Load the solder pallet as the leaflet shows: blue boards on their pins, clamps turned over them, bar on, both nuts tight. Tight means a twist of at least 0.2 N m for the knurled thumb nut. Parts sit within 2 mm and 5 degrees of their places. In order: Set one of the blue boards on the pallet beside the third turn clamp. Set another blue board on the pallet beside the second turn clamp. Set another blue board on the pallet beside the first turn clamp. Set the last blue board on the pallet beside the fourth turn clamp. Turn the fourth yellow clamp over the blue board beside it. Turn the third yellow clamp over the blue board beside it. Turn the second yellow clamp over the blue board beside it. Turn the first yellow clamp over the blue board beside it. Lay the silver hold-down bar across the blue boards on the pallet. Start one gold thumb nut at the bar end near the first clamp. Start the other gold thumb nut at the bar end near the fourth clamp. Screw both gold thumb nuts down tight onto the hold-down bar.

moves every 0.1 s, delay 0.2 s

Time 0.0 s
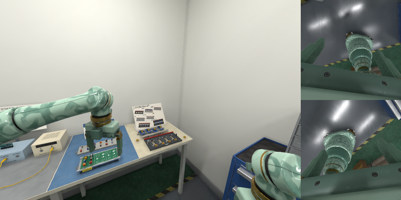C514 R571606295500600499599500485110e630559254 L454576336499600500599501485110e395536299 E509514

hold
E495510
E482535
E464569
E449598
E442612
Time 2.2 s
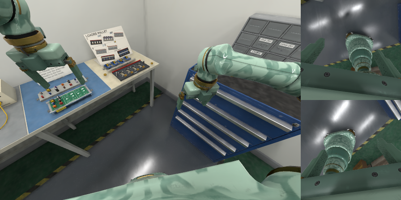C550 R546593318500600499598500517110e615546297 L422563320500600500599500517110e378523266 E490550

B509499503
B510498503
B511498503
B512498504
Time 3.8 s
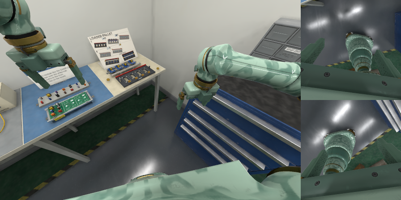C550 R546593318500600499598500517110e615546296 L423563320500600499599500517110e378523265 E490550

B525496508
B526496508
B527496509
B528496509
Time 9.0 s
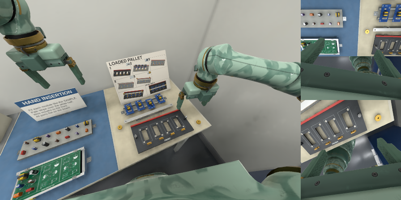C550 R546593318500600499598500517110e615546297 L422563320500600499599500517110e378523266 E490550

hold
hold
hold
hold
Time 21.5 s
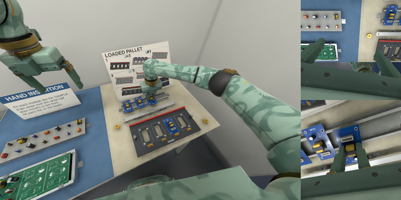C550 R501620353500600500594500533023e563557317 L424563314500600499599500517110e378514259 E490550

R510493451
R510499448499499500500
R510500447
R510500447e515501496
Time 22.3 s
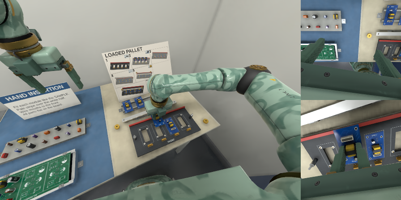C550 R508614316499600501594500535023e581553315 L423563314500600499599500517110e378514259 E490550

R502520491
R501512497
R500504499
R500500500
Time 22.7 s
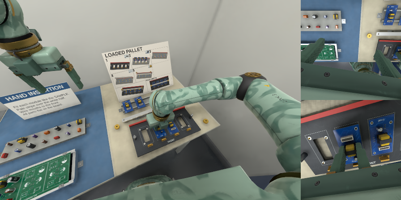C550 R510623305500600500594500535023e582558313 L423563314500600499599500517110e378514259 E490550

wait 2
R501502500
R501504500
R501504500
R500503500
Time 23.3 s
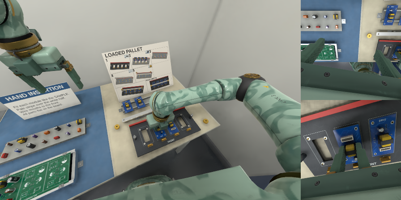C550 R510624305500600500594500535023e582559313 L424563314500600499599500517110e378514259 E490550

R500503500500499500500
R500503500
R500502499500500500500
R500502500
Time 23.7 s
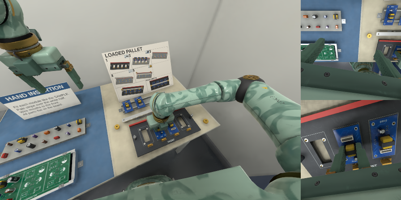C550 R511626305500600500593500536023e582561313 L424563314500600499599500517110e378514259 E490550

hold
hold
R500500500500500500523
hold
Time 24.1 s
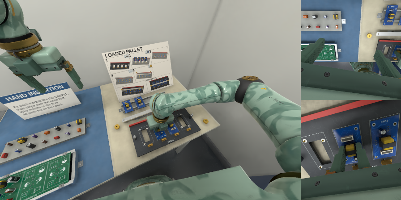C550 R511627305500600500593500536023e582561313 L424563314500600499599500517110e378514259 E490550

hold
R500500499
R500498499
R500488500
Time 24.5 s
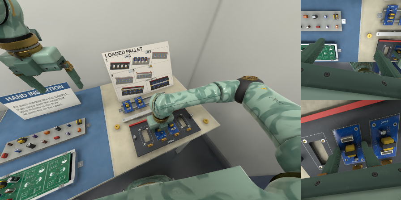C550 R511627305500600500593500536046e582561313 L424563314500600499599500517110e378514259 E490550

R498478503
R491474514
R483476527500499500500
R477485536e479494507
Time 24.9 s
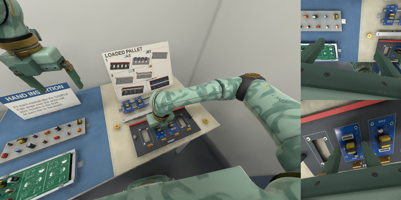C550 R510622306500600500593500536046e582558314 L423563314500600499599500517110e378514259 E490550

R475495541e475502505
R475500542500499500500e472504504
R474500543
R473500543501499500500
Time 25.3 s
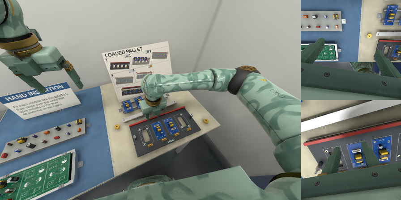C550 R501616320500600499593500537046e574554316 L424563314500600499599500517110e378513259 E490550

R474500542
R475500541
R477502538501499501500
R483506528
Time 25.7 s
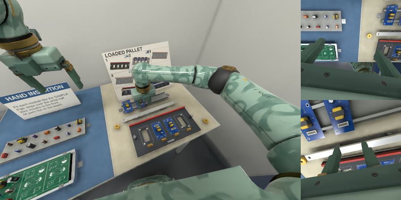C550 R490616338501600499593500538046e559555318 L424563314500600499599500517110e378513259 E490550

R490509517
R496507507
R499503502
hold
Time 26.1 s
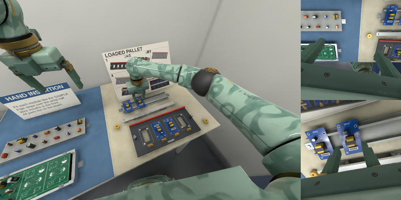C550 R483618350500600499592500539046e546556316 L424563314500600499599500517110e378514259 E490550

hold
R500507500
R500515500
R500516499
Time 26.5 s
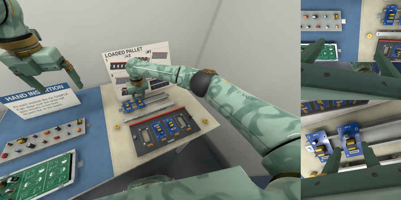C550 R482619351500600500592500539046e546557316 L424563314500600499599500517110e378514259 E490550

R500513499500499500500
R501508499
hold
hold
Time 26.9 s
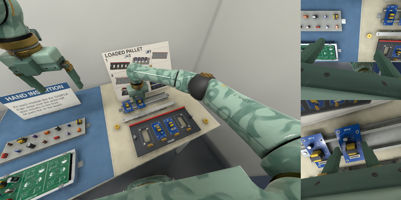C550 R482625351500600500592500539046e545560315 L424563314500600499599500517110e378514259 E490550

R500499500
R500499500501500500460
R500499500500500500460
R500499500500500500472
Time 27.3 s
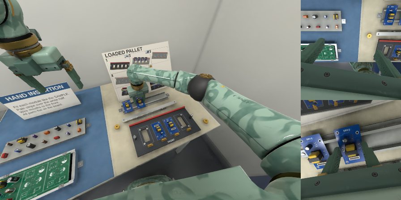C550 R482626351500600500592500539043e545560315 L424563314500600499599500517110e378514259 E490550

hold
R500497499
R501487498
R501475495
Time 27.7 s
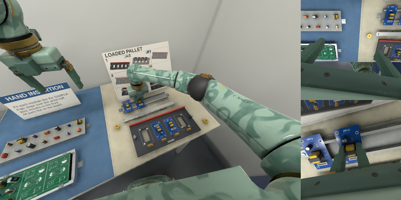C550 R482625351500600500592500540023e545560315 L424563314500600499599500517110e378514259 E490550

R504471481
R508474465
R511484454500501499500
R512494448499501499500
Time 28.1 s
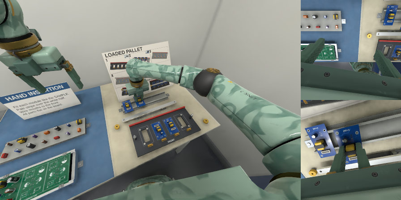C550 R483617347500600501592500540023e549556316 L424563314500600499599500517110e378514259 E490550

R511500445
R511501445498501500500
R512500445
R512501446499501500500
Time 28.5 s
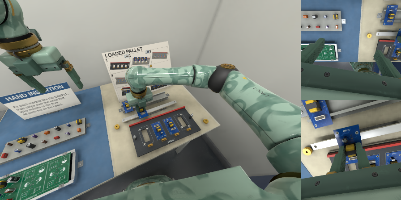C550 R488613324500600501592500539023e560553318 L424563314500600499599500517110e378514259 E490550

R511510450e503506499
R509519458499501499500e500515497
R505523474
R502521489
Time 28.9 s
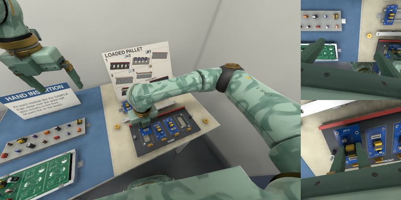C550 R493616303500600501593500537023e564553318 L424563314500600499599500517110e378513259 E490550

R501513497
R500505499
hold
hold
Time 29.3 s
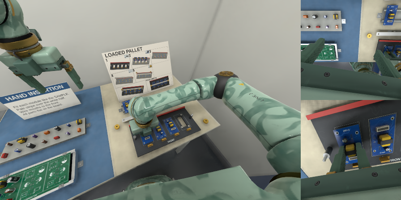C550 R494623298500600500593500537023e563559316 L424563314500600499599500517110e378514259 E490550

hold
R501501500
R501504500
R501505500
R500503500
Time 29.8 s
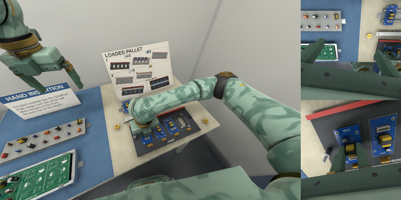C550 R494624298500600500593500537023e563560316 L424563314500600499599500517110e378514259 E490550

R500502500
R500503500
R500503500
R500503500
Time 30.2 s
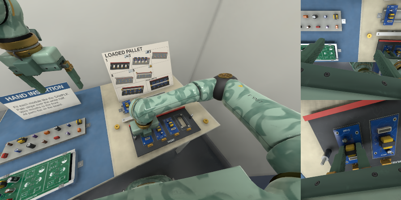C550 R494626298500600500593500537023e564561316 L424563314500600499599500517110e378514259 E490550

hold
hold
R500501500500500500523
hold
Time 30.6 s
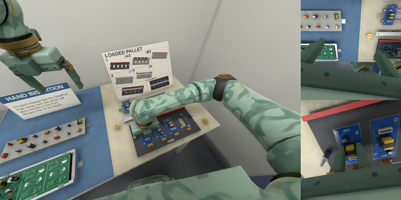C550 R494627298500600500593500537023e564562316 L423563314500600499599500517110e378514259 E490550

hold
hold
R500495499
R500485500
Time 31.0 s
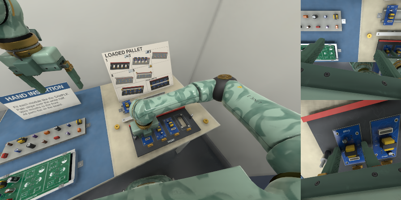C550 R494627299500600500593500537046e564562316 L424563314500600499599500517110e378514259 E490550

R496476506
R488473518
R480478529
R475488537e482496501
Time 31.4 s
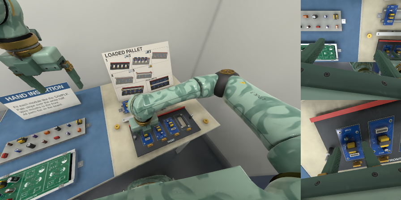C550 R493621300500600500593500537046e563558317 L423563314500600499599500517110e378514259 E490550

R474496540500499500500e478504499
R473500541
R472500541
R472500542501499500500
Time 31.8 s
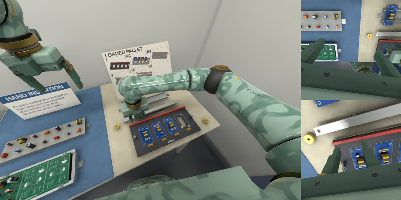C550 R482615316500600499593500537046e556554317 L424563314500600499599500517110e378513259 E490550

R473500541
R474501540
R478503535501499501500
R485508524
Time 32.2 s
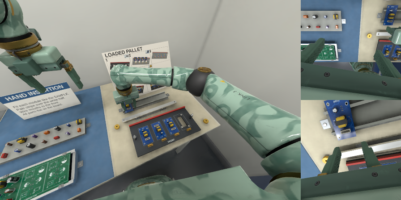C550 R471615332501600499592500538046e542555315 L424563314500600499599500517110e378513259 E490550

R492509513
R497505505
R499502501
hold
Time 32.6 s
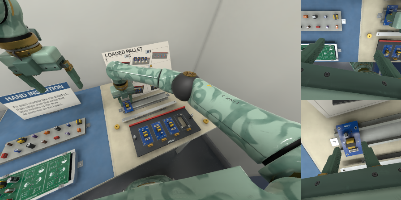C550 R464618343500600499592500539046e529556311 L424563314500600499599500517110e378513259 E490550

hold
R500507500
R500515500
R500517499
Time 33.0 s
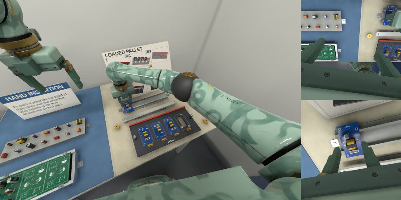C550 R464619343500600500592500539046e529556311 L424563314500600499599500517110e378513259 E490550

R501513499
R501507499
hold
R500500500
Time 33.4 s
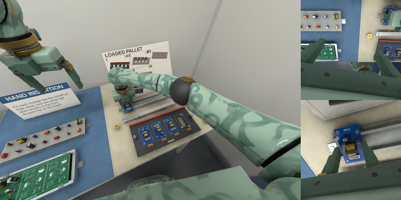C550 R464625343500600500592500539046e528559309 L424563314500600499599500517110e378513259 E490550

hold
R500499500500500500460
R500499499500500500460
R500499499501500500469
hold
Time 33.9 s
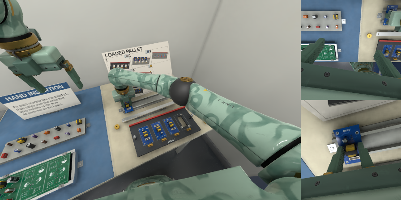C550 R464625343500600500592500539023e528560309 L424563314500600499599500517110e378513259 E490550

R501497500500500500500
R501487500500499500500
R504476499500495500500
R516471495500482500500
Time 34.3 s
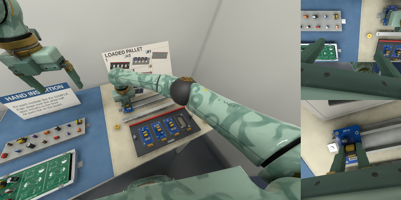C550 R464624343500600500592500539023e528560309 L424563314500600499599500517110e378513259 E490550

R530474490499468500500
R539484488499458500500
R543494486499454499500
R544499485499452499500
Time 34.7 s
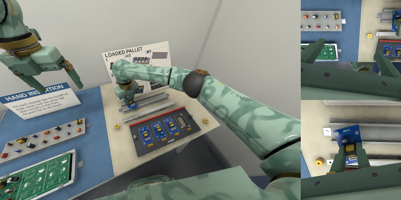C550 R473614340499600501574500567023e539556314 L424563314500600499599500517110e378513259 E490550

R543500485500451499500
R544500486500451499500
R544500486500452499500
R544501486499452499500
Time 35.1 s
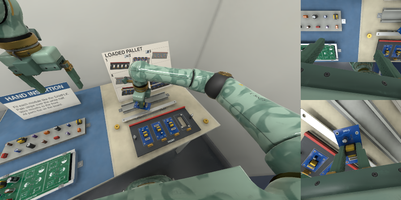C550 R491613335499600501513499599023e560560316 L424563314500600499599500517110e378513259 E490550

R544500486499451498500
R544500485500451499500e540511485
R544500485500451499500e540512482
R544501485500451499500
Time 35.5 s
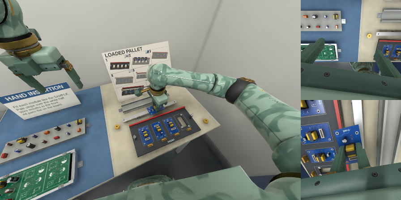C550 R507613330499600500453499588023e578563313 L424563314500600499599500517110e378513259 E490550

R543501485499451499500
R544501486499451499500
R544502486500452499500
R540510487500456499500
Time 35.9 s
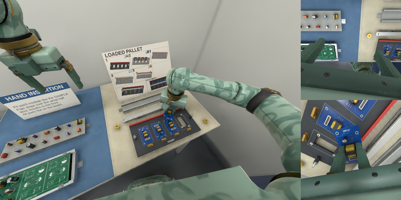C550 R527613323499600500404499527023e595567305 L424563314500600499599500517110e378514259 E490550

R534518488500462499500e526513470
R521522493500476499500
R509521497500490499500
R502513499
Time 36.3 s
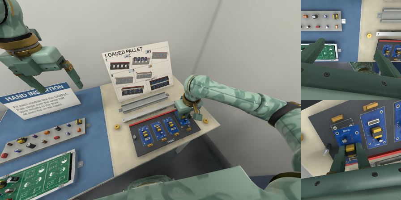C550 R543618318500600500405499468023e609570293 L423563314500600499599500517110e378514259 E490550

hold
R500500500
hold
hold
R500502499
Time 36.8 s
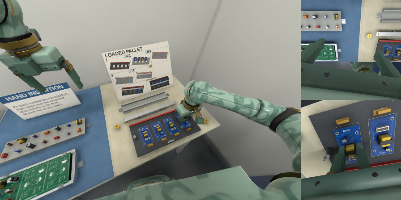C550 R544623318500600500407500464023e610574289 L423563314500600499599500517110e378513259 E490550

R500504499
R500504499
R500503500
R500503500
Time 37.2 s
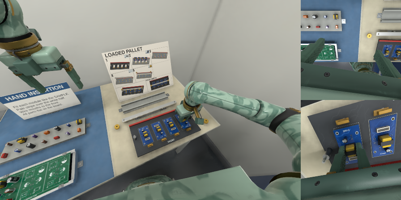C550 R544624318500600500407500464023e610574289 L424563314500600499599500517110e378513259 E490550

R500503499
R500503499
R500502499
R500501500
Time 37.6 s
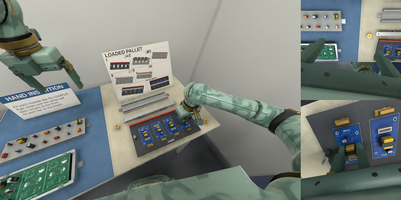C550 R544626318500600500407500464023e610575288 L424563314500600499599500517110e378513259 E490550

hold
hold
R500500499500500500510
R500500499500500500506
hold
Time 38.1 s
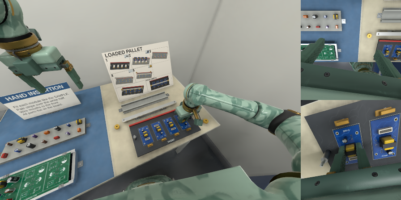C550 R544626318500600500407500464023e610575288 L424563314500600499599500517110e378513259 E490550

hold
R500498500
R500488499500503500500
R501477497500508500500
